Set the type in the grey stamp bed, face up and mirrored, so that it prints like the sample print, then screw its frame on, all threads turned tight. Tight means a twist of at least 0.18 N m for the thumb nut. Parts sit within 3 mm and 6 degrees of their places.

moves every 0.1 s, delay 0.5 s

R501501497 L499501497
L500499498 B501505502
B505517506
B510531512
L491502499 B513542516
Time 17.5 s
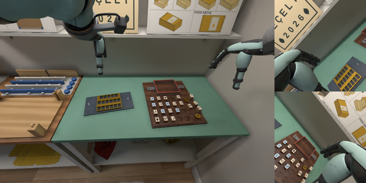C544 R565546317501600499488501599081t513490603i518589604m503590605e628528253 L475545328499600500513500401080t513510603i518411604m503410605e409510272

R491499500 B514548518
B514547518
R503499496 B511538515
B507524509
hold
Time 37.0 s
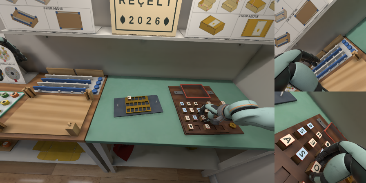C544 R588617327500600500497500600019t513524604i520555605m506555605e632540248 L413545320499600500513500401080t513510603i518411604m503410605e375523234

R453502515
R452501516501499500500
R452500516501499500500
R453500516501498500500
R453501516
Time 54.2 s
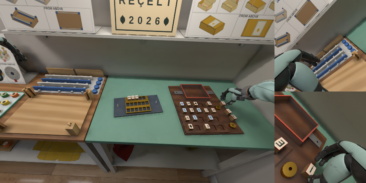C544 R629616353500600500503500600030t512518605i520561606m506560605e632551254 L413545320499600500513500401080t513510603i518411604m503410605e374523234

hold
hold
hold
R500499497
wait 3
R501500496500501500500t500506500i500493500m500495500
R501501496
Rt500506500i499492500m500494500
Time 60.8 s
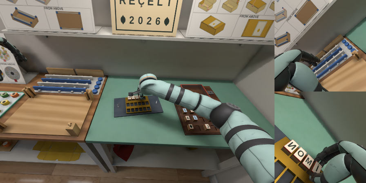C544 R510619363500600500490500599019t512523604i521554606m505555605e578577298 L413545320500600500513500401080t513510603i518411604m503410605e375523234

R501499497t500497500i500504500m500504500
R501495497t500497500
R501491497t500499500i500503500
R500487497
R502485496i499501500
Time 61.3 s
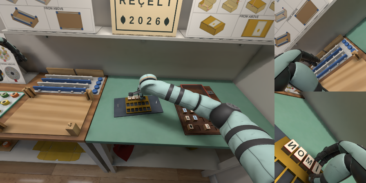C544 R510620363500600501490499599023t512520605i521556606m506556605e578577298 L413545320500600500513500401080t513510603i518411604m503410605e375523234

R512489491i499500500
R524495485
R535499479499501500500
R542500474499502500500
R546501472
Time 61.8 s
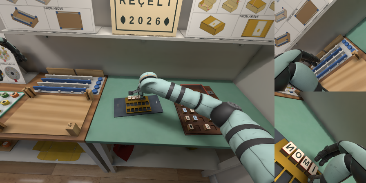C544 R510616363500600501490499599030t512518605i521561606m506560605e578575298 L413545320500600500513500401080t513510603i518411604m503410605e375523234

R546501472500501500500
R546501471499502500500
R547501472
R547502472e532486474
R546501472499502500500
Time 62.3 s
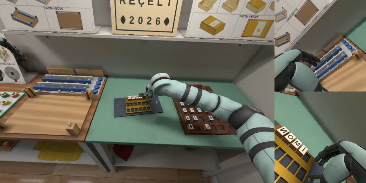C544 R523613354500600501491499600030t512518605i520561606m506560605e593574293 L413545320500600500513500401080t513510603i518411604m503410605e375523234

R547501472
R547501472500502499500
R547501472
R547501472
R546501473499502500500
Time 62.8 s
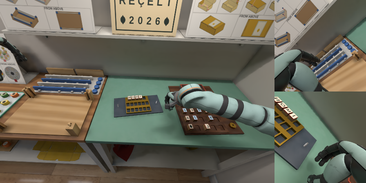C544 R548613340500600501493499600030t512518605i520561606m506560605e617568276 L413545320500600500513500401080t513510603i518411604m503410605e375523234

R543501474
R536500478500502500500
R528500483
R516501489
hold
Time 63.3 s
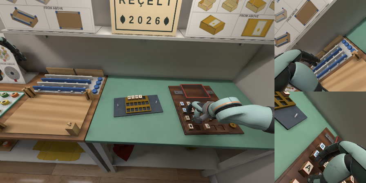C544 R572613325500600501495499600030t512518605i520561606m506560605e631547254 L413545320500600500513500401080t513510603i518411604m503410605e375523234

hold
R502500497
R502501497
R502507497
R502514497
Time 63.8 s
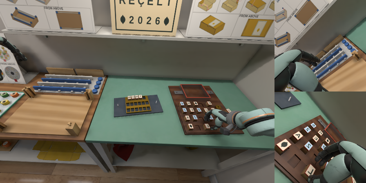C544 R588613316500600500497500600030t512518605i520561606m506560605e629525243 L413545320499600500513500401080t513510603i518411604m503410605e375523235

R502514497
R502510497
R502506496
hold
hold
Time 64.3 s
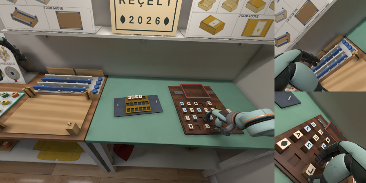C544 R588615316500600500497500600030t512518605i520561606m506560605e630526244 L413545320499600500513500401080t513510603i518411604m503410605e375523234

hold
hold
hold
R501500498
hold
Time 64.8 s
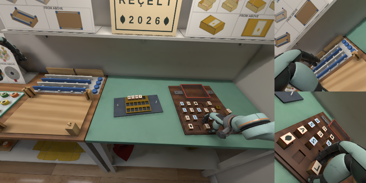C544 R588619316500600500497500600030t512518605i520561606m506560605e631531245 L413545320499600500513500401080t513510603i518411604m503410605e375523234

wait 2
R503501497t501505500i500494500m500495500
hold
R502501497t500505500i500494500m500494500
Rt500502500i500494500m500494500
R502500497t500503499i500497499m500498499
R502498497t501510497i499495498m499496498
R502490496t502517495i499493497m499494497
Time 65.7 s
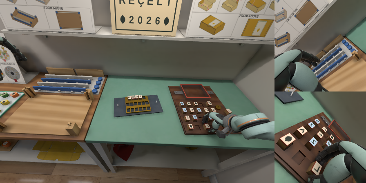C544 R588619316500600500497500600028t512519605i520559606m506559605e631531245 L413545320499600500513500401080t513510603i518411604m503410605e375523234

R501482497t502517495m499493497
R495481500t502517495i499491498
R488485506501499500500
R477493514m500493497
R467499521501499500500t501516495
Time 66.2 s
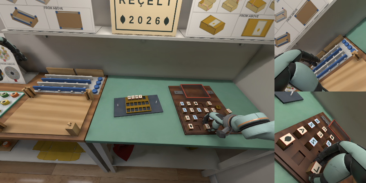C544 R588619316500600500497500600020t513522604i520554605m506555605e631531245 L413545320499600500513500401080t513510603i518411604m503410605e375523234

R460502525500498500500e496577546
R457502526500498500500
R455500527501498500500
R455500526
R455501526501499500500
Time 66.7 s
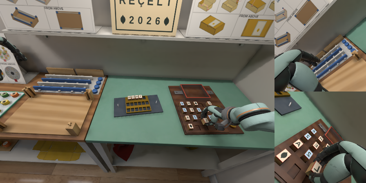C544 R582611320500600500496500600019t513523604i521554606m505554605e631532246 L413545320499600500513500401080t513510603i518411604m503410605e375523235

R455501527501498500500
R456501527
R457501526502499500500
R457501527502499500500
R457501526501499500500
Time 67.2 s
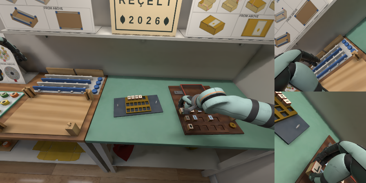C544 R559612335500600499493501600019t512523604i521554606m505555605e624561268 L413545320499600500513500401080t513510603i518411604m503410605e375523234

R460501524501498501500
R465501522
R473501517
R481501511501500500500
R491501506
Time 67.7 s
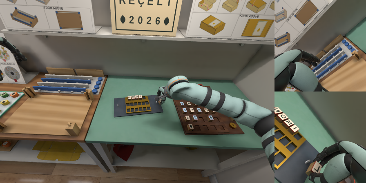C544 R534612351501600500490501599019t512523604i521554606m505555605e603572288 L413545320499600500513500401080t513510603i518411604m503410605e375523234

hold
R502500498501500501500
hold
R502502498t503516496i498491497
R502509499500501500500
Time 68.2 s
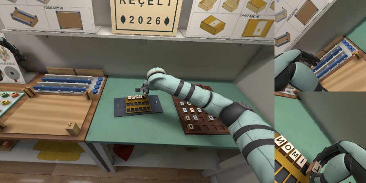C544 R516612362501600499487501599019t512523604i521554606m505555605e584574297 L413545320499600500513500401080t513510603i518411604m503410605e375523234

R501516500500502500500
R501513499
R501506497
R501504497
R501506498
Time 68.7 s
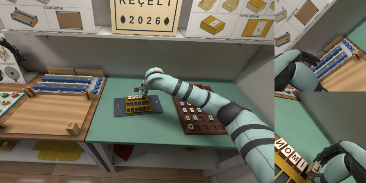C544 R515613363500600500487500599019t512523604i520554606m505555605e583574297 L413545320499600500513500401080t513510603i518411604m503410605e375523234

hold
hold
R500504498t501517495m500495499
hold
R501503498
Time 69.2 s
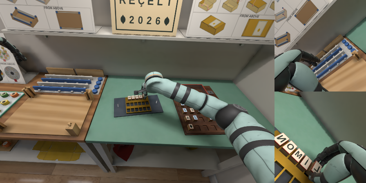C544 R515618364500600501489500599019t513523605i520554605m505554605e583577297 L413545320499600500513500401080t513510603i518411604m503410605e375523234

R501497498
R501492498
R501493498
hold
hold
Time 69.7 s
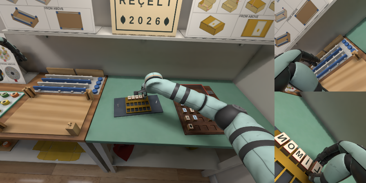C544 R515618364500600501489499599019t513522605i520553605m506554605e582577297 L413545320500600500513500401080t513510603i518411604m503410605e375523234

hold
hold
hold
R500502497497500500500
R500504497495499500500
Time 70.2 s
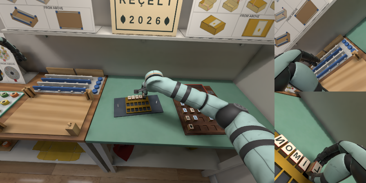C544 R515616364500600500489500599019t512522605i520554605m506554605e583576297 L413545320499600500513500401080t513510603i518411604m503410605e375523234

hold
R501503498
R501505498
R501506497
R501504497
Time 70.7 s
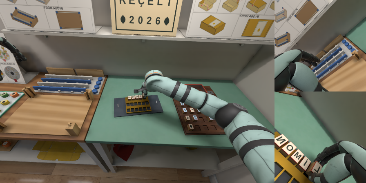C544 R515617364500600497488503599019t512522605i520554605m506554605e582576297 L413545320499600500513500401080t513510603i518411604m503410605e375523234

hold
hold
hold
hold
hold
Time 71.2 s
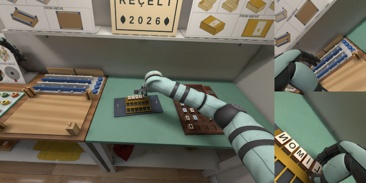C544 R515619364500600496488504599019t512522605i520554605m506554605e582577297 L413545320499600500513500401080t513510603i518411604m503410605e375523234

R501501498t501509498i499496499m500497499
Rt501500500i500499500m500499500
R501502498t500499500i500501500m500501500
Rt500499500i500502500m500502500
R501500497t500499500i500502500m500503500
R501499497t500498500i500503500m500504500
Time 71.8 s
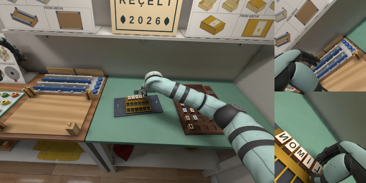C544 R515619364500600496488504599019t512522605i520554605m506554605e582577297 L413545320499600500513500401080t513510603i518411604m503410605e375523234

R501495497t500496500i500504500m500504500
R501491498t500498500
R500487498
R502485497t500501500
R513488495500505501500
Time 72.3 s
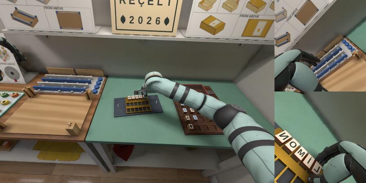C544 R515620364500600496488504599024t512520605i520556606m506557605e582577297 L413545320500600500513500401080t513510603i518411604m503410605e375523234

R526493493500510501500e507496499
R539498490500514500500
R548500488500517500500
R552501487500518500500
R553500486500519499500
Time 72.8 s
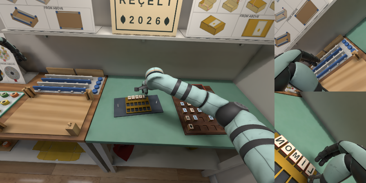C544 R516614363500600496489504599030t512518605i520560606m506560605e582575297 L413545320500600500513500401080t513510603i518411604m503410605e375523234

R553500487500519499500
R553501487500519500500
R553501487500519500500
R554501487500519499500
R554501487500519499500
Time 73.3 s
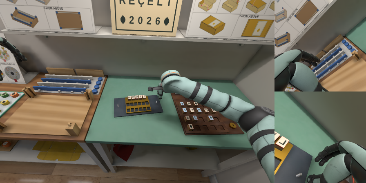C544 R539613358499600497518503598029t512518605i520560606m506560605e597573291 L413545320500600500513500401080t513510603i518411604m503410605e375523234

R553500487500519499500
R553500487500519499500
R553501487500519499500
R553501487500519499500
R553500487500519500500
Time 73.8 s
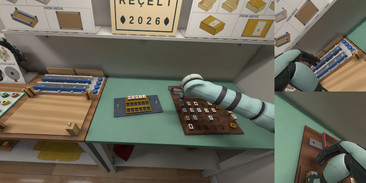C544 R568613352498600499551502586029t512518605i520560606m506560605e613568280 L413545320500600500513500401080t513510603i518411604m503410605e375523234

R552500487500519500500
R552500487500519499500
R550500487501519499500
R546500488501518499500
R538500490500515499500
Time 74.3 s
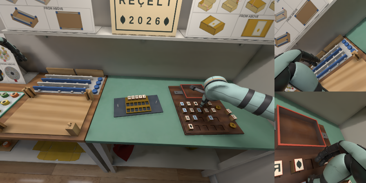C544 R597613346499600499578501563029t512518605i520560606m506560605e624560268 L413545320500600500513500401080t513510603i518411604m503410605e375523234

R529500492500512499500
R516501494500507499500
hold
hold
hold
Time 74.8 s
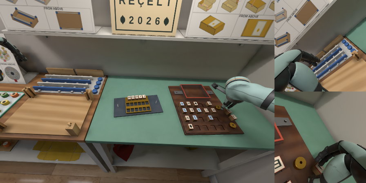C544 R623613340499600500594501533029t512518605i520560606m506560605e629553260 L413545320499600500513500401080t513510603i518411604m503410605e374523234

hold
R499507498501501500500t500503500i500498500m500498500
R499514498501502500500t500506499i500497499m499498499
R500514498t500502500i500498500m500498500e491519517
R500510497m500499500
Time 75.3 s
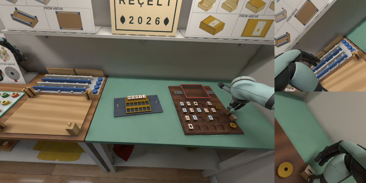C544 R629614339500600500597500525029t512518605i520560606m506560605e630552259 L413545320499600500513500401080t513510603i518411604m503410605e375523234

hold
R500501498
hold
hold
R501501498t500504500i500496500m500497500
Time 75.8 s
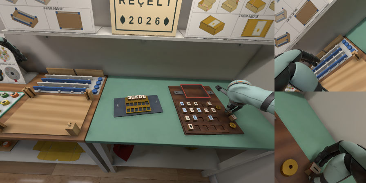C544 R628619339500600500597500523024t513522605i520558605m505558605e629554260 L413545320499600500513500401080t513510603i518411604m503410605e374523234

Rt500506500i500494500m500495500
Ri500494500m500495500
Rt500506500i500494500m500495500
Rt500502500i500498500m500499500
R500497497t501508498i500496499m500498499
R500489497t502514495i499493497m499495497
R499482498500499500500t502518493i498491496m499492496
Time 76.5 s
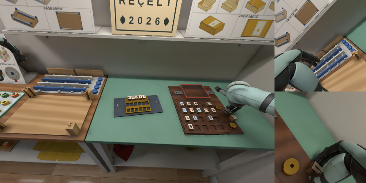C544 R628620339500600500597500523019t512524605i520555606m506555605e629554260 L413545320499600500513500401080t513510603i518411604m503410605e375523234

R494481499500492500500
R486485501500484500500t502517494i498490497m500492497
R473492503500476500500i499490497
R461499505501471500500
R454501506501469500500
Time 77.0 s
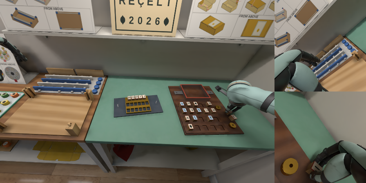C544 R628618338500600500597500523014t513526605i520552606m506553605e629553259 L413545320499600500513500401080t513510603i518411604m503410605e374523234

R451502507500468500500
R449502508500468501500
R449501507500468501500
R449501507501468501500
R449501507501468501500
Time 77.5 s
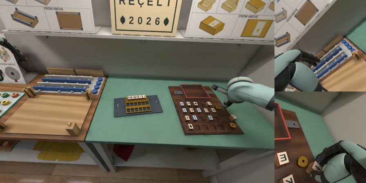C544 R616611341500600500584500555013t513527604i520552606m506553605e630549258 L413545320499600500513500401080t513510603i518411604m503410605e375523234

R449502507500468501500
R449502508500468501500
R449502508500468501500
R449502507501468501500
R453504506501468501500
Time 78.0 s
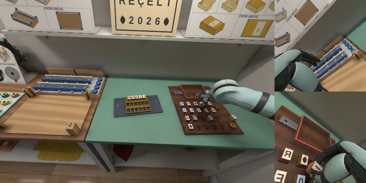C544 R589612346501600500538500593013t513527604i520552606m506553605e628556262 L413545320499600500513500401080t513510603i518411604m503410605e375523234

R461508505500468501500
R477515502500473501500
R491520500501480501500
R499516499501489501500
R501509498
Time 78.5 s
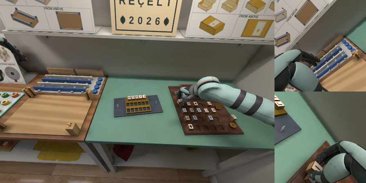C544 R561613351501600500479500598013t513527604i520552606m506553605e621565272 L413545320499600500513500401080t513510603i518411604m503410605e375523234

hold
R500501498500500500500
hold
hold
R501501498t501513496i499492498m499494498
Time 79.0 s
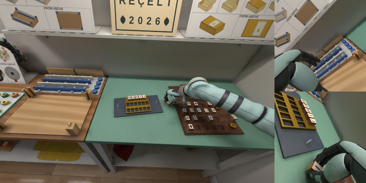C544 R550620353500600500440500580013t513527604i520552606m506553605e615572277 L413545320499600500513500401080t513510603i518411604m503410605e375523234

R501502498t500504499i500497499m500498499
Rt500499500i500501500m500501500
R500499498t500499500m500501500
Rt500499500i500502500m500502500
R501498498t500498500i500503500m500502500
R501496498t500495500i500507500m500505500
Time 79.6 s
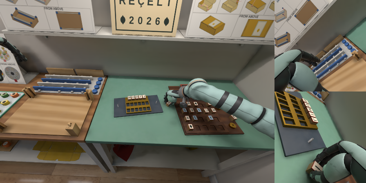C544 R550621353500600500439500579013t513527604i521552606m506553605e615572277 L413545320499600500513500401080t513510603i518411604m503410605e375523234

R501493498t500494500m500506500
R500489498m500504500
R500486498500501500500
R501490498500509500500i499500500
R501497498500517500500
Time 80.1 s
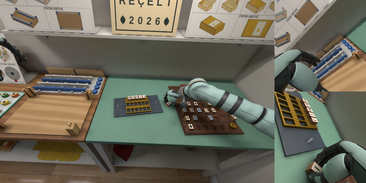C544 R550621353500600500439500579019t512524605i521555606m506556605e615572276 L413545320499600500513500401080t513510603i518411604m503410605e375523234

R500500499500525500500
R500500499500531500500
R500500498500533500500
R500500498501533500500
R499500498501533500500
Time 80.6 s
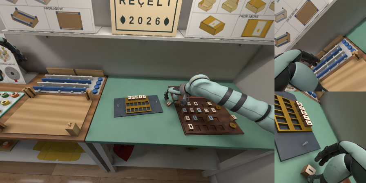C544 R550616353500600500447500585029t512518605i520560606m506560605e616569277 L413545320499600500513500401080t513510603i518411604m503410605e375523234

R500500498500534500500
R500500498500534500500
R500500498500533499500
R499499498499533499500
R499500497499533500500
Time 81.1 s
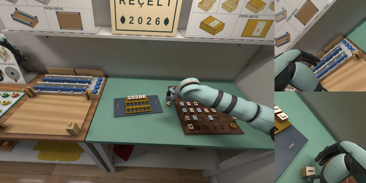C544 R550616353500600500502500600029t512518605i520560606m506560605e612571280 L413545320499600500513500401080t513510603i518411604m503410605e375523234

R500500496500528500500
R500499496500521499500e474497516
R500499497500512499500
R500499497500504500500
hold
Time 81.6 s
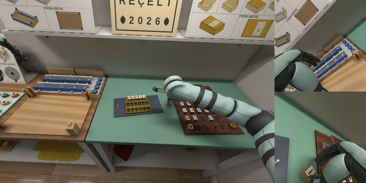C544 R550615353500600500561500580029t512518605i520560606m506560605e601574288 L413545320499600500513500401080t513510603i518411604m503410605e375523234

hold
R500507497500497500500
R500514496499494500500
R500514496500495500500
R500510497
R500505497500500501500
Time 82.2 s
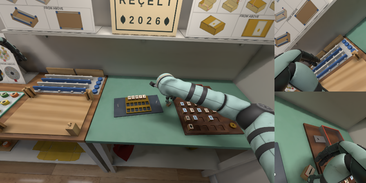C544 R550615353500600501579499561029t512518605i520560606m506560605e595571293 L413545320499600500513500401080t513510603i518411604m503410605e375523234

hold
hold
R501500497t501504500i500496500m500497500
R501501497t501506500i500493500m500495500
Ri500493500
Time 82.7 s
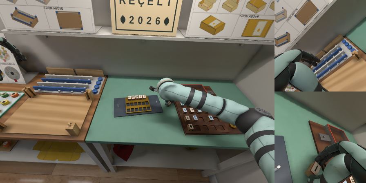C544 R550621352501600500575499566029t512518605i520560606m506560605e596575291 L413545320499600500513500401080t513510603i518411604m503410605e375523234

Rt500505500i500493499m500495500
R500498498t500501500i500497499m500499500
R500496498t501507498i500495498m499498499
R500489497t502514496i499493498m499495498
R499481497500499500500t502519494i499491497m499493497
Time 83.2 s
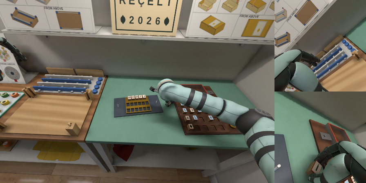C544 R550622352500600500575500566022t513522605i520556606m506557605e596576291 L413545320499600500513500401080t513510603i518411604m503410605e375523234

R496478497500495500500i498491497
R490479497500490500500i498490497m500493497
R477487496500485500500
R463495496500481500500
R454500496500480500500
